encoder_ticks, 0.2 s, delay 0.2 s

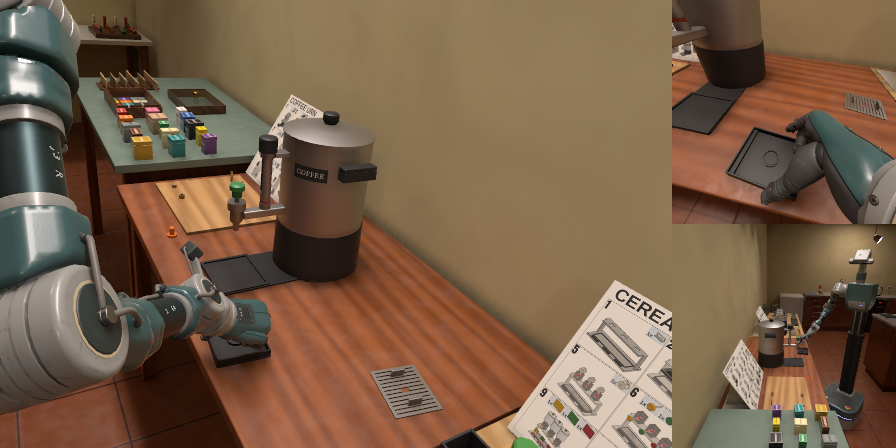R joints -50 29 9 111 -16 -24 104, 276 -350 46, 44 31 -85, 58 -82 0, 69, tips 15 -12 123, 15 101 125, 6 43 75, -10 40 66, -21 39 60. Torso joints 810. Base. Camera -438 -591 656, 89 11 -45, 18 -98 12
1474,2381,2152,3314,1866,1777,3237,69,15,-12,123,15,101,125,6,43,75,-10,40,66,-21,39,60,810,0,0,2048

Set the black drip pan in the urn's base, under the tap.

1498,2370,2139,3302,1860,1767,3231,69,15,-12,123,15,105,123,6,43,74,-10,40,66,-21,39,60,810,0,0,2048
